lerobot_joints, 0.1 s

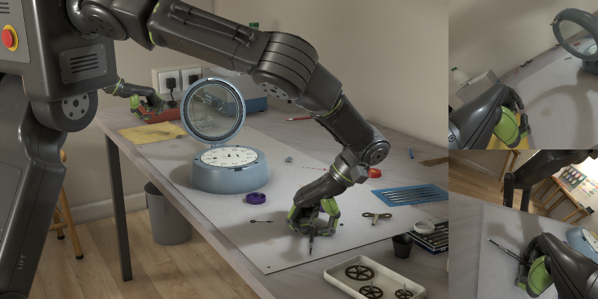R joints 40 69 -79 63 -59 77 42, 278 -480 -5, -4 -2 -100, -44 90 0, 8, tips 17 31 106, 18 63 107, 6 43 74, -10 40 66, -21 39 60. L joints 68 56 -106 87 -1 4 90, 532 214 85, 16 -34 -93, -83 47 -31, 3, tips 17 -34 107, 18 -60 107, 6 -43 74, -10 -40 66, -21 -39 59. Torso joints 473. Base. Camera -638 -989 554, 74 59 -33, 61 -79 -4
{"right_j1.pos": 39.5, "right_j2.pos": 69.1, "right_j3.pos": -79.0, "right_j4.pos": 62.5, "right_j5.pos": -59.1, "right_j6.pos": 76.8, "right_j7.pos": 41.7, "right_grip.pos": 8, "right_thumb_x.pos": 17.5, "right_thumb_y.pos": 30.6, "right_thumb_z.pos": 106.3, "right_index_x.pos": 17.9, "right_index_y.pos": 63.2, "right_index_z.pos": 107.4, "right_middle_x.pos": 6.5, "right_middle_y.pos": 43.4, "right_middle_z.pos": 73.7, "right_ring_x.pos": -10.0, "right_ring_y.pos": 40.1, "right_ring_z.pos": 66.0, "right_little_x.pos": -21.5, "right_little_y.pos": 38.6, "right_little_z.pos": 59.7, "left_j1.pos": 68.2, "left_j2.pos": 55.7, "left_j3.pos": -106.3, "left_j4.pos": 87.0, "left_j5.pos": -0.6, "left_j6.pos": 3.9, "left_j7.pos": 89.8, "left_grip.pos": 3, "left_thumb_x.pos": 17.4, "left_thumb_y.pos": -33.9, "left_thumb_z.pos": 106.6, "left_index_x.pos": 18.3, "left_index_y.pos": -59.7, "left_index_z.pos": 107.4, "left_middle_x.pos": 6.1, "left_middle_y.pos": -43.4, "left_middle_z.pos": 74.2, "left_ring_x.pos": -10.0, "left_ring_y.pos": -40.2, "left_ring_z.pos": 66.2, "left_little_x.pos": -21.4, "left_little_y.pos": -39.3, "left_little_z.pos": 59.4, "t1.pos": 473.2, "forward.pos": 0.0, "left.pos": 0.0, "turn_left.pos": 0.0}

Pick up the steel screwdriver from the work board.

{"right_j1.pos": 39.5, "right_j2.pos": 69.0, "right_j3.pos": -79.0, "right_j4.pos": 62.4, "right_j5.pos": -59.0, "right_j6.pos": 76.8, "right_j7.pos": 41.6, "right_grip.pos": 1, "right_thumb_x.pos": 17.5, "right_thumb_y.pos": 35.6, "right_thumb_z.pos": 106.3, "right_index_x.pos": 17.9, "right_index_y.pos": 59.2, "right_index_z.pos": 107.4, "right_middle_x.pos": 6.5, "right_middle_y.pos": 43.4, "right_middle_z.pos": 73.9, "right_ring_x.pos": -10.0, "right_ring_y.pos": 40.0, "right_ring_z.pos": 65.9, "right_little_x.pos": -21.0, "right_little_y.pos": 39.1, "right_little_z.pos": 59.3, "left_j1.pos": 68.2, "left_j2.pos": 55.7, "left_j3.pos": -106.3, "left_j4.pos": 87.0, "left_j5.pos": -0.6, "left_j6.pos": 3.8, "left_j7.pos": 89.8, "left_grip.pos": 3, "left_thumb_x.pos": 17.3, "left_thumb_y.pos": -33.7, "left_thumb_z.pos": 106.7, "left_index_x.pos": 18.2, "left_index_y.pos": -59.8, "left_index_z.pos": 107.5, "left_middle_x.pos": 6.0, "left_middle_y.pos": -43.3, "left_middle_z.pos": 73.4, "left_ring_x.pos": -10.0, "left_ring_y.pos": -40.2, "left_ring_z.pos": 66.2, "left_little_x.pos": -21.1, "left_little_y.pos": -39.3, "left_little_z.pos": 59.5, "t1.pos": 473.2, "forward.pos": 0.0, "left.pos": 0.0, "turn_left.pos": 0.0}
